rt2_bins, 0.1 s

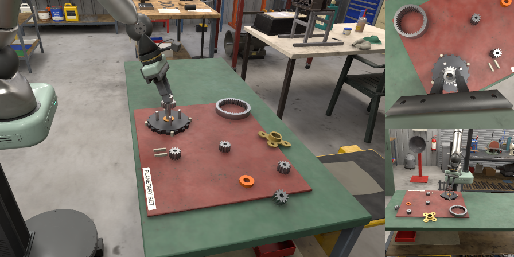R 530 -99 112, 33 -15 -93, -38 -93 1, 27. Camera 401 -926 525, 21 82 -54, 97 -23 4

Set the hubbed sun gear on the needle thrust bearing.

0 128 128 123 129 129 128 254
